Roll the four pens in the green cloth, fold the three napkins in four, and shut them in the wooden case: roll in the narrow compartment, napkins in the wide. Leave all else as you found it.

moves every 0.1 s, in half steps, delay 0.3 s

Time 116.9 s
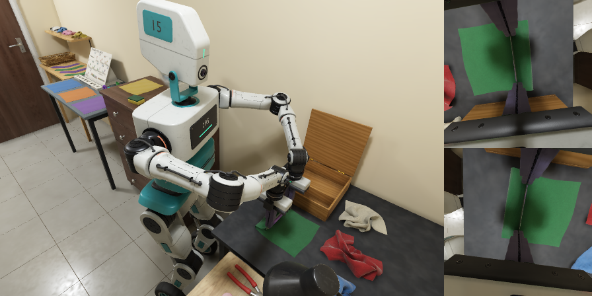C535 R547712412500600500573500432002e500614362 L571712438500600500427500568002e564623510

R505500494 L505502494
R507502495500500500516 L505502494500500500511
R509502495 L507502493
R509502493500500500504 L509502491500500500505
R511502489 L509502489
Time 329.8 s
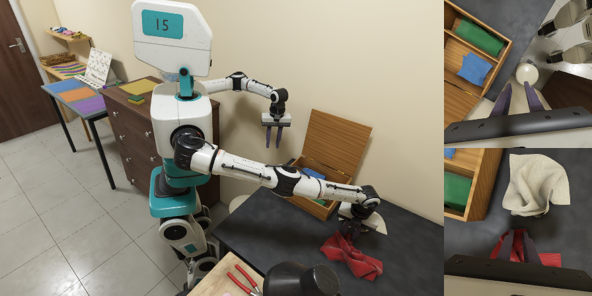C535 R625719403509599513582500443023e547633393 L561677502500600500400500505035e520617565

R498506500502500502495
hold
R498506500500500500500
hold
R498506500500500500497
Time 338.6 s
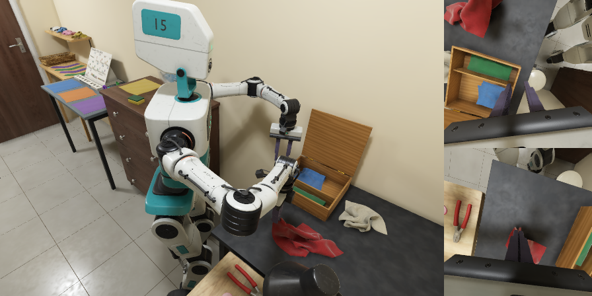C535 R550695405500600501557500582002e509611344 L566677474500600500404500529035e539617545

R520500534500492498500 L500500500500500500500 B500500476
R520500534500490500500 L500500498 B500500476
R521500532500490500500 B500500475
R521500532500490500500 B500500475
R520500534500490500500e529496527 B500500476
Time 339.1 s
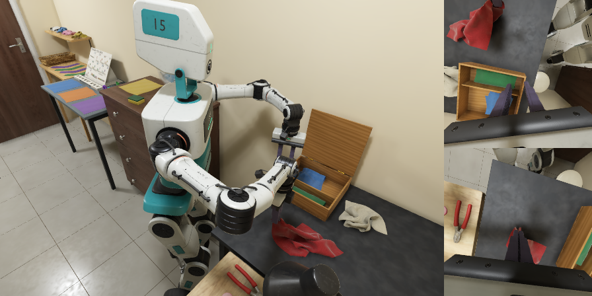C535 R550695404500600500558500582002e506611345 L567677463500600500408500539035e546617536

R520500534500490500500e529494529 B500500476
R520500534500490498500 B500500476
R521498532500490498500 B500500477
R521498532500490500500 L500498502 B500500478
R519500532500492500500 B500500478
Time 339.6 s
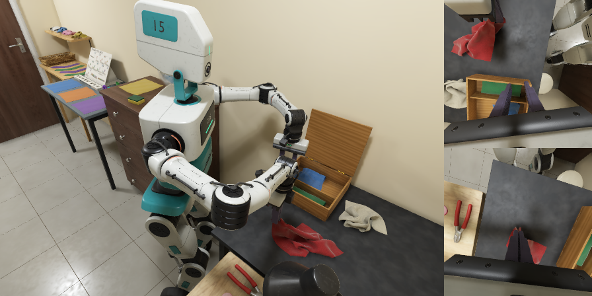C535 R549695404500600500557500582002e503611348 L566677452500600500412500547035e552617527

R519500530500492500500 B500500478
R519500530500492500500 L500500502 B500500479
R519502530502492500500 L502500504 B500500481
R517500530500492500500 L502500504500498500500 B500500482
R517500528500490498500 L502500504 B500500482
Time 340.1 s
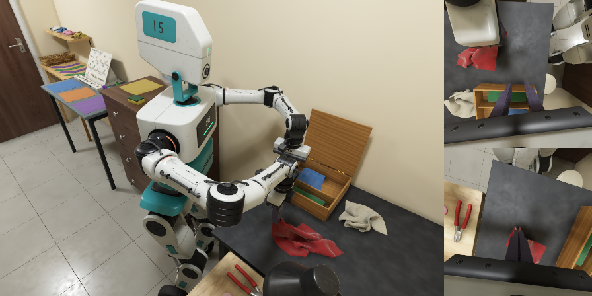C535 R550695405500600500557500582002e500611351 L565677443500600500416500554035e557618518

R515500524500492498500 B500500483
R514500524500494500500e518496520 L500500502 B500500484
R514500524500494500500e520492522 L502500504 B500500486
R514500524500492500500e518500520 L501502506500498500500 B500500487
R512500519500494500500e516504518 L501502506 B500500488
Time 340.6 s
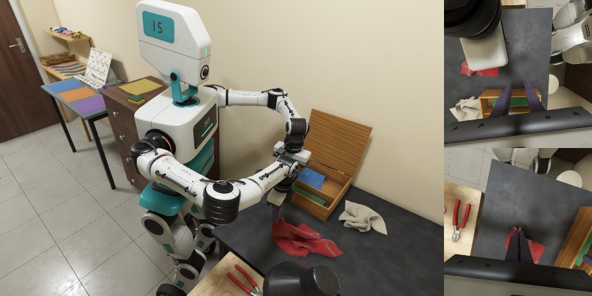C535 R550695405500600500557500582002e498613353 L563677436500600500419500559035e561618511

R512500517500494500500 L502500504 B500500490
R510500517 L502500504 B500500491
R508500515500496500500 L502500504500498500500 B500500492
R507500511500496500500 L502500504 B500500494
R507500511500496500500 L502500504 B500500496
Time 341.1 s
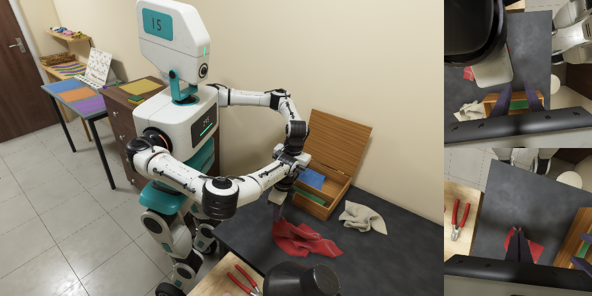C535 R551695406500600500556500583002e497612356 L562677432500600500422500562035e563617507

R505500509 L501500506500498500500 B500500497
R503500506500498500500 L501500506
R504500504 L502500504
R504500504 L502500504
R502500504
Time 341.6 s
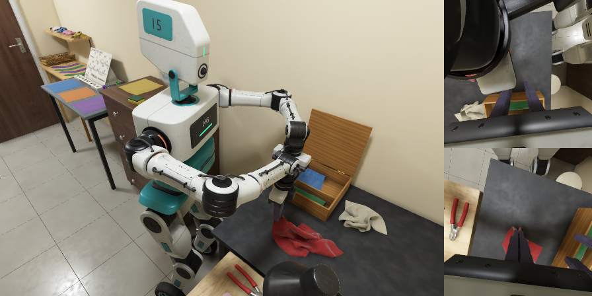C535 R551695407500600500555500583002e497613358 L562677431500600500422500562035e564617506

hold
R500500500500498500500
hold
hold
hold
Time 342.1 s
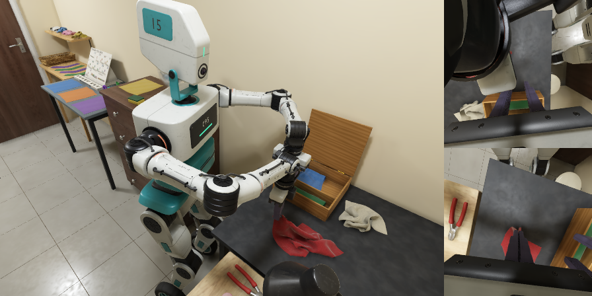C535 R552695408500600500555500584002e497613359 L562677432500600500422500562035e564617507

R493506491500498500500 L516504500500502500500
R486514482500494500500 L532510498500506500500
R482520478500492500500 L543516497500508500500
R481522476500490500500 L545518495500508500500
R482520478500488500500 L542524488498508500500
R484518478500486500500 L534530482498508500500
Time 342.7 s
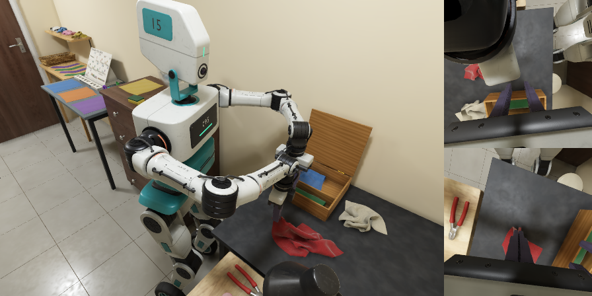C535 R550696407500600500552500585002e496614357 L565678432500600500423500564035e564617507

R488518481500484500500 L529536475500508498500
R488518481500482500500 L525540471500508498500
R490516483500480500500 L523544470500508500500
R492516485500480500500 L523548470500506500500
R493514487500480500500 L524550468498506498500
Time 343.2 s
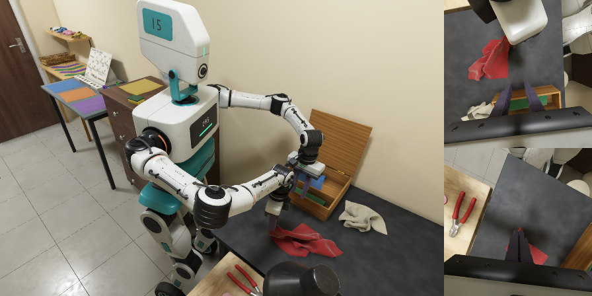C535 R546702401500600500542500591002e492616352 L576685428500600500428500569035e563621502

R493510487500480500500 L520552468498506498500
R495508491500484500500 L517552472500506498500
R497506494500486500500 L515550475500506498500
R498504496500486500500 L513542477498504500500
R500502498500490500500e500496500 L510536481498502500500
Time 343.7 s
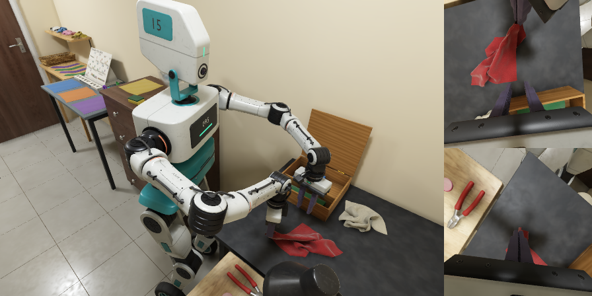C535 R544705396500600500524500597002e489618349 L582699420499600500433500574035e560627491

R500502500500494500500e500494500 L507520489
hold
L500500500
hold
L500502500
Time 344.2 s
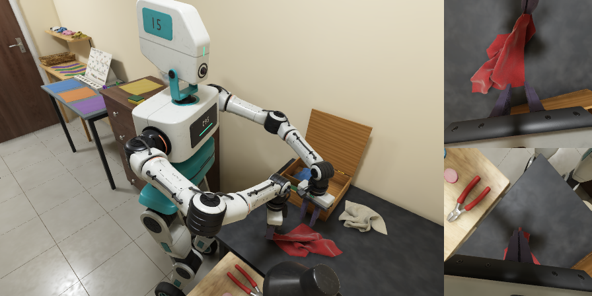C535 R543707395500600500514500599002e488618349 L585709415499600500435500576035e556631483

L502512500500502500500
L502522502
L502528500500504500500
L504530500500504500500
L502528500500504500500
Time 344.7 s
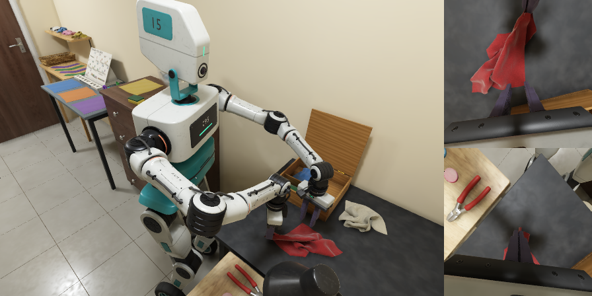C535 R543707395500600500514500599002e489618349 L585710415500600500436500577035e556632483

L502524500
L500518500
L500514502
hold
hold
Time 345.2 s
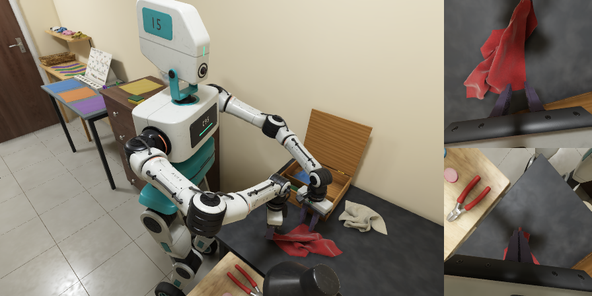C535 R543707395500600500514500599002e489618349 L586717415500600500438500578035e554636481

L500500498500500500497
L500500498500500500496
L500500500500500500509
hold
hold
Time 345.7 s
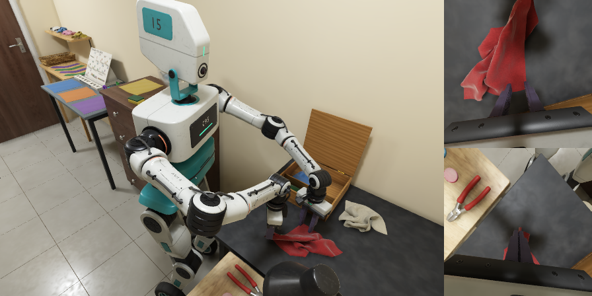C535 R543707395500600500514500599002e489618349 L586719415500600500438500578035e553637481

hold
hold
hold
hold
L500504500
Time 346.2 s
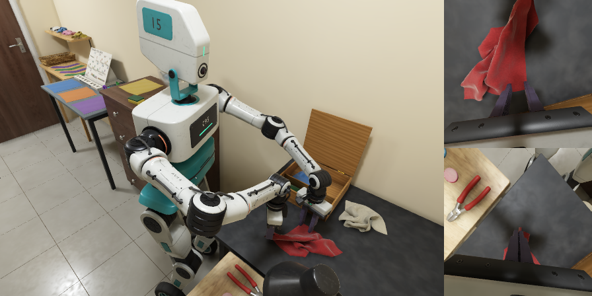C535 R543707395500600500514500599002e489618349 L586719415500600500438500578034e554637481

L500506500
L500508500
hold
hold
L500508500500500500495
hold
L500506500
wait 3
L498506500500500500496
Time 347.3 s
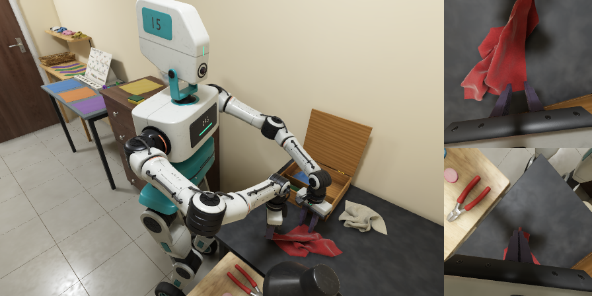C535 R543707395500600500514500599002e489618349 L586720415500600500438500578034e553637481

hold
hold
hold
L500506502500500500495
hold
hold
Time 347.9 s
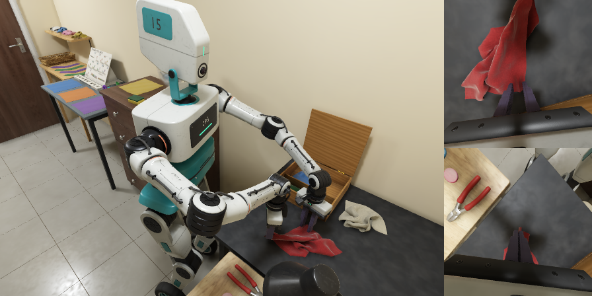C535 R543707395500600500514500599002e489618349 L586720415500600500438500578025e553637481

hold
L500508500500500500496
hold
hold
L500506502
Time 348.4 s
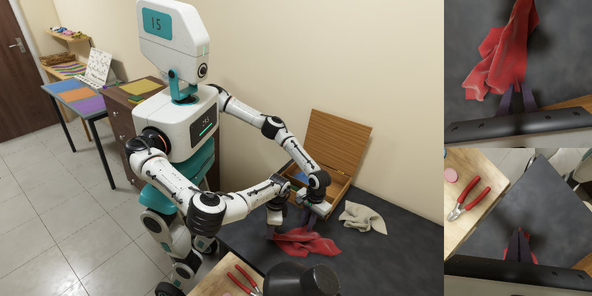C535 R543707395500600500514500599002e489618349 L586720415500600500438500578016e553637481

L500506502500500502495
hold
hold
hold
L498508500502500500497
hold
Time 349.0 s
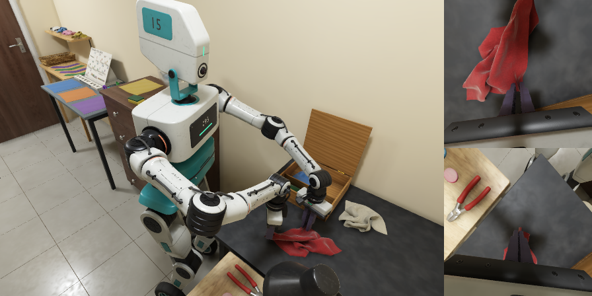C535 R543707395500600500514500599002e489618349 L586720415500600499438500578012e553637481

hold
hold
L500508502500500500497
hold
L500508502500500500505
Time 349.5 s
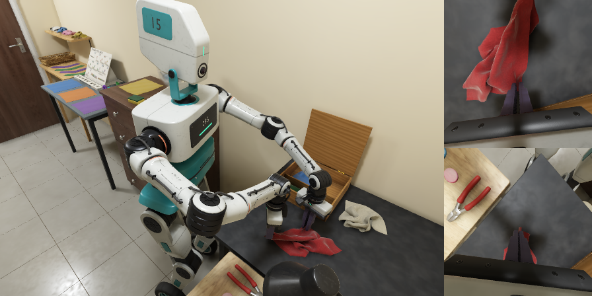C535 R543707395500600500514500599002e489618349 L586720415500600500438500578008e553637480

hold
L500508500500500500495
hold
hold
hold
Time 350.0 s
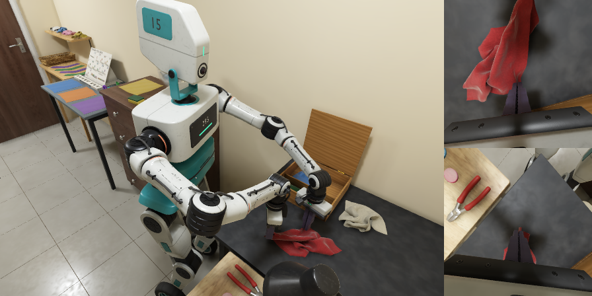C535 R543707395500600500514500599002e489618349 L586720415500600500438500579002e553637481

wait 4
R502496498 L498498502
R502490496500498500500 L498490502
R503484494 L500478500
R501480492500496500500 L500472498
R501476490 L500468498
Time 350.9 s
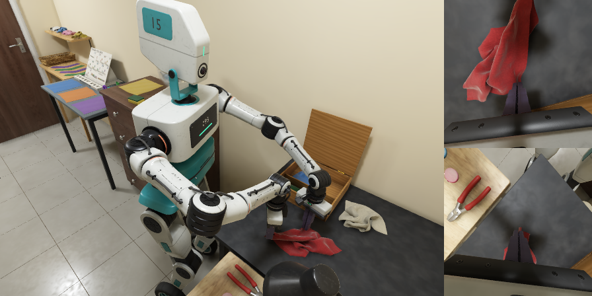C535 R544706395500600500513500599002e488618349 L586719415500600500438500579002e553637481

R503474488500496500500 L500462498502500502500
R504472486500496500500 L502456496
R504468486500496500500 L501454494
R504462484500494500500 L501448494498502498500
R504458482498492500500 L503442494496502498500
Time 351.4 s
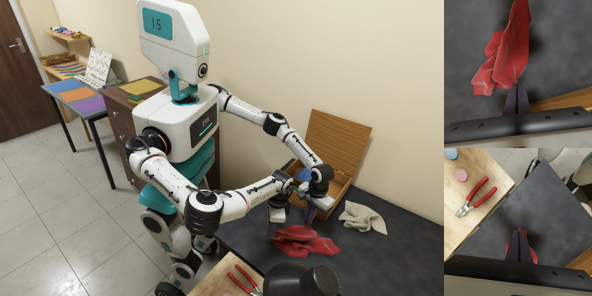C535 R544700393500600500510500599002e487615347 L586710414499600500438499579002e555633482

R504454480498490500500 L503438492496500498500
R504450478498490500500e492470497 L503436490496500498500
R505446474496490500500 L503434488494500495500e509464509
R505444474496490498500 L505432489494500495500
R503444476498490498500 L505430489494502497500
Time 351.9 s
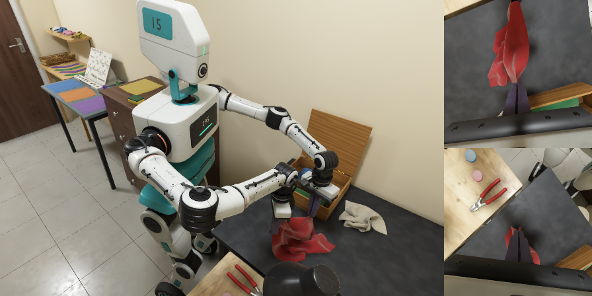C535 R545688388501600499503501600002e485610346 L586695412502600498439503579002e557627483

R503446474498492500500 L503430488496502498500
R505444474496492500500 L505432489496500498500
R505446476496492500500 L503434488496500498500
R505448476498494500500 L503440488496502498500
R504452478498494500500e490478499 L503444488496502496500
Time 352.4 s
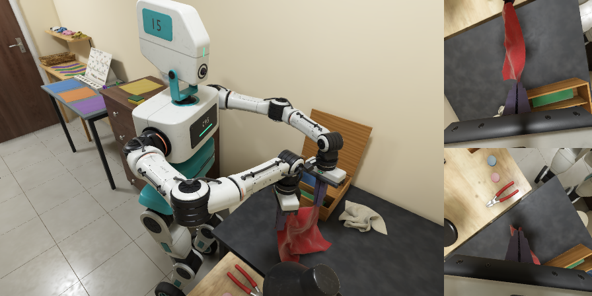C535 R547673381503600497495504600002e481603344 L588676409505600493440509579002e558617484

R502458480498494498500e490476499 L505450489496500498500
R502466484498494498500 L503458492498500498500
R501480490 L502476496498500498500
hold
L502500500
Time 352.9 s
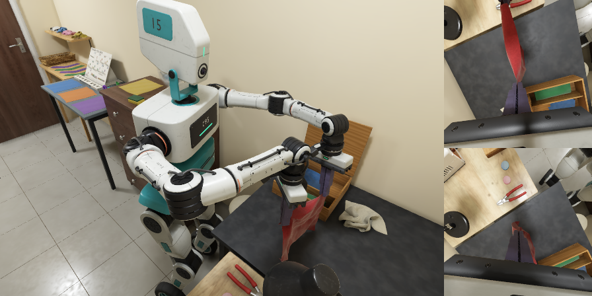C535 R548660375504600495489506599002e479597344 L589660406507599490440513579002e557609482

R502500500
hold
hold
hold
hold
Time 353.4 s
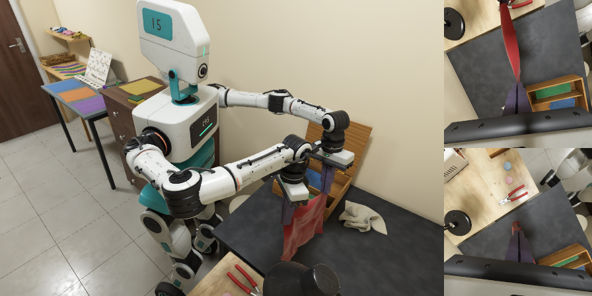C535 R548658374504600494488506599002e478596344 L589658406508599489440514579002e557608482

hold
hold
hold
hold
hold
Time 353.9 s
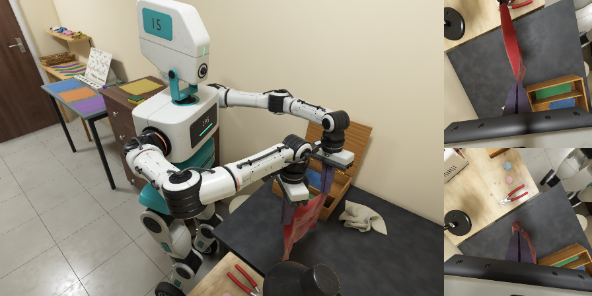C535 R548658374504600494488506599002e478596344 L589658406508599489440514579002e557608482

hold
hold
hold
hold
hold
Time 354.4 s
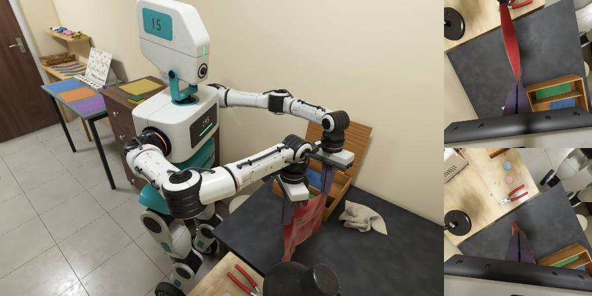C535 R548658374504600494488506599002e478596344 L589658406508599489440514579002e557608482

hold
hold
hold
hold
hold
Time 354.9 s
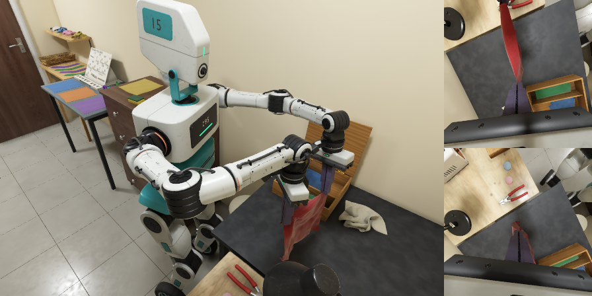C535 R548658374504600494488506599002e478596344 L589658406508599489440514579002e557608482

hold
hold
hold
hold
hold
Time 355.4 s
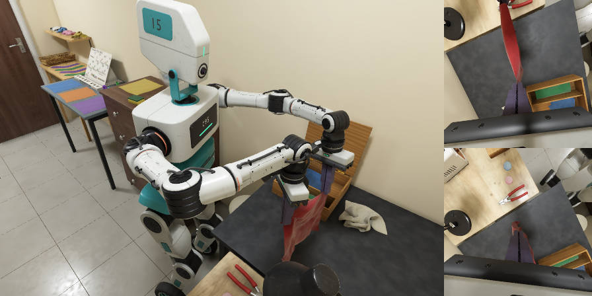C535 R548658374504600494488506599002e478596344 L589658406508599489440514579002e557608482

hold
hold
hold
hold
hold
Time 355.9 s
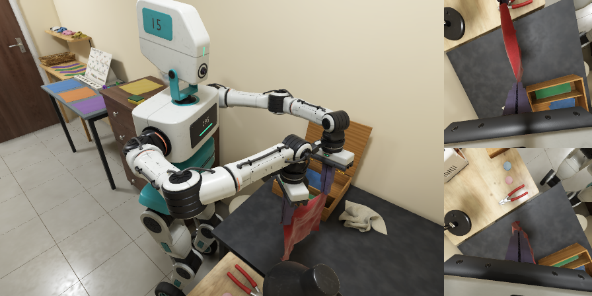C535 R548658374504600494488506599002e478596344 L589658406508599489440514579002e557608482

hold
hold
hold
hold
R506506487 L507506489
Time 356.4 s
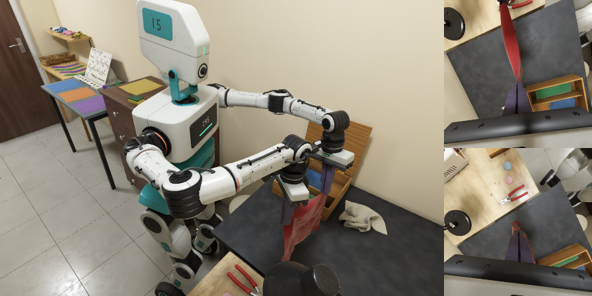C535 R548658374504600494488506599002e478596344 L589658406508599489440514579002e557608482

R511512475500498500500 L516512480498500500500
R511516473 L519516478496500498500
R508518479500498500500 L514518481496500496500
R504518484 L511518487496500496500
R501522490498496500500 L507520493496500498500
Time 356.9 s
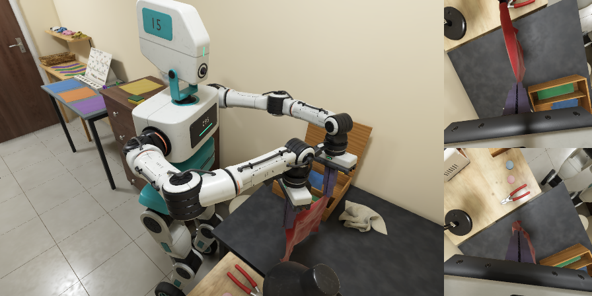C535 R549660371504600495487506599002e478597343 L591660403508599489440514579002e555608479

R494526499500494502500 L500524502
R489526511502494502500 L491526513
R479520528502492502500 L481522528502500502500
R469514541502488502500e492498495 L469516541506500505500e518504540
R465510548502486502500 L465510548509500507500
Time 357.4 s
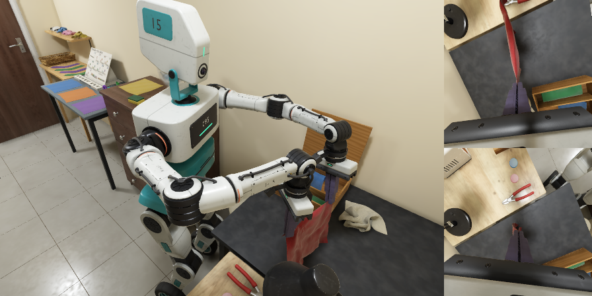C535 R549666369504600495483506598002e478600342 L593666402511598486441518579002e555611478

R462508550504488502500 L462506550509500509500
R462510552504488504500 L462510550509500509500
R462516552504486504500 L462518552509500507500
R464522550504486502500 L462524550509500507500
R465528548504486502500e502506500 L465526548507500507500
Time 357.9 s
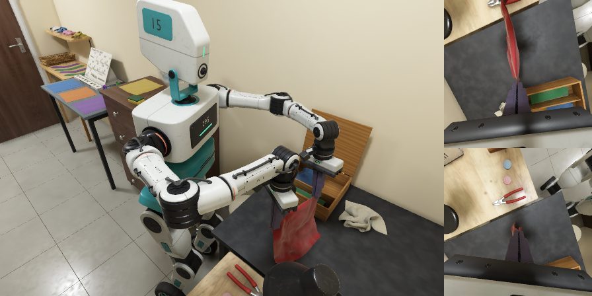C535 R541670380502600497473504596002e476601341 L584669413506599492440510579002e560613489

R465532546504486502500 L465532546506500505500
R467536547502488502500 L467538547506500505500
R467542543502488502500 L469542545
R469546541502488502500 L469546543504500502500
R472548539502490500500 L472548539e502520534
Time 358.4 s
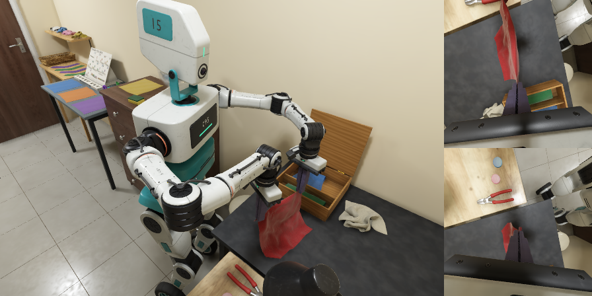C535 R531677393500600499461501592002e477603341 L574677426501600498440503580002e563618501

R472550537500490500500 L474550535e500520532
R474550533500490500500 L474550533e498524532
R476550532500492500500 L476550532e498522534
R479552528500492500500 L479552528
R481552524500492500500 L481552526
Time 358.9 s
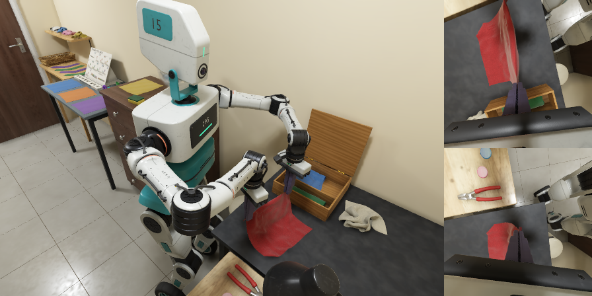C535 R522690404500600500451500587002e481609343 L566690437500600500440500580002e564625511

R483550524502494500500 L483550524
R483548524502494500500e515522512 L483550524e497512512
R483546522500494500500 L483546522e494522519
R484544520500494498500 L483542522e492528521
R486538521500494498500 L486538521e492522515
